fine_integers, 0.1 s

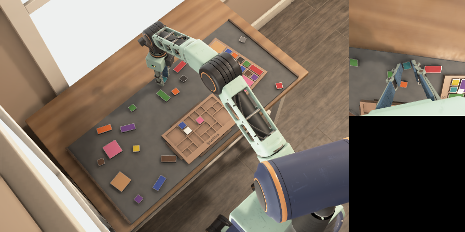R 664 -43 36, 0 0 -100, 39 -92 0, 32. Base. Camera -90 438 1547, 36 -24 -90, -66 -75 -7
66407,-4318,3620,-30766,-6196,24,3239,0,0,0

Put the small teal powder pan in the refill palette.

66407,-4318,3620,-30739,-6331,25,1944,-22,5,1
